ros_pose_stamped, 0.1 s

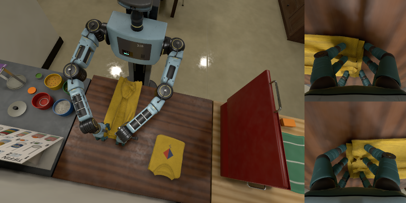R 583 -88 800, -5 17 -98, -100 0 5, 38, tips 19 -27 131, 19 28 131, -19 27 131, -19 -27 131. L 587 24 800, -5 -17 -98, 100 -1 -5, 40, tips 19 27 131, 19 -29 131, -19 -27 131, -19 27 131. Base. Camera 711 149 1783, -39 2 -92, -19 98 10
right_pose: {position: {x: 0.5829, y: -0.0885, z: 0.7998}, orientation: {x: -0.704, y: 0.704, z: 0.079, w: 0.044}}
right_gripper: {position: 0.0384}
right_thumb: {thumb_x: 0.0185, thumb_y: -0.0268, thumb_z: 0.1310}
right_index: {index_x: 0.0186, index_y: 0.0278, index_z: 0.1314}
right_middle: {middle_x: -0.0186, middle_y: 0.0268, middle_z: 0.1309}
right_ring: {ring_x: -0.0186, ring_y: -0.0267, ring_z: 0.1311}
left_pose: {position: {x: 0.5868, y: 0.0236, z: 0.7996}, orientation: {x: 0.707, y: 0.702, z: -0.076, w: 0.043}}
left_gripper: {position: 0.0399}
left_thumb: {thumb_x: 0.0187, thumb_y: 0.0274, thumb_z: 0.1310}
left_index: {index_x: 0.0186, index_y: -0.0287, index_z: 0.1312}
left_middle: {middle_x: -0.0186, middle_y: -0.0271, middle_z: 0.1309}
left_ring: {ring_x: -0.0186, ring_y: 0.0269, ring_z: 0.1310}
base: {forward: 0.0000, left: 0.0000, turn_left: 0.000}

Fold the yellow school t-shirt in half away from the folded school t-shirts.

right_pose: {position: {x: 0.5797, y: -0.0883, z: 0.7981}, orientation: {x: -0.704, y: 0.704, z: 0.080, w: 0.044}}
right_gripper: {position: 0.0282}
right_thumb: {thumb_x: 0.0185, thumb_y: -0.0218, thumb_z: 0.1310}
right_index: {index_x: 0.0186, index_y: 0.0218, index_z: 0.1314}
right_middle: {middle_x: -0.0186, middle_y: 0.0218, middle_z: 0.1309}
right_ring: {ring_x: -0.0186, ring_y: -0.0217, ring_z: 0.1311}
left_pose: {position: {x: 0.5825, y: 0.0239, z: 0.7968}, orientation: {x: 0.707, y: 0.702, z: -0.079, w: 0.043}}
left_gripper: {position: 0.0306}
left_thumb: {thumb_x: 0.0187, thumb_y: 0.0224, thumb_z: 0.1310}
left_index: {index_x: 0.0186, index_y: -0.0246, index_z: 0.1312}
left_middle: {middle_x: -0.0186, middle_y: -0.0221, middle_z: 0.1309}
left_ring: {ring_x: -0.0186, ring_y: 0.0219, ring_z: 0.1310}
